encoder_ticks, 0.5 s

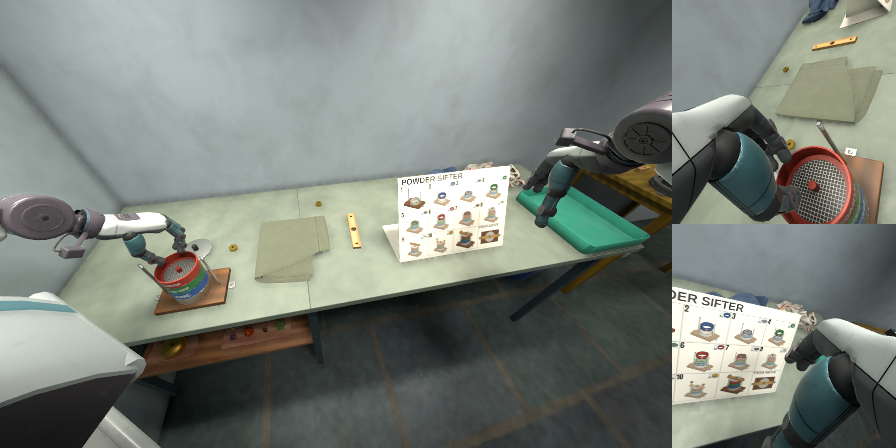R joints 86 49 -52 110 -128 89 -132, 750 -227 340, 0 0 -100, 100 0 0, 119, tips 21 -14 152, 30 130 154, 6 130 155. L joints 89 124 -96 125 98 -27 -18, 335 618 177, 2 0 -100, -99 17 -2, 31, tips 22 -32 153, 30 -84 154, 6 -83 154. Torso joints 501. Base. Head 25 45. Camera 175 32 672, 65 30 -70, 42 -91 0
3026,2606,1462,3300,592,3066,543,119,21,-14,152,30,130,154,6,130,155,3064,3464,955,3467,3167,1741,1842,31,22,-32,153,30,-84,154,6,-83,154,501,0,0,2048,2328,2555

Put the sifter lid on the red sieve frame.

3026,2606,1462,3300,592,3066,543,119,21,-14,152,30,130,154,6,130,155,3154,3336,950,3247,3352,1611,1586,31,22,-32,153,30,-84,154,6,-83,154,500,0,0,2048,2327,2555
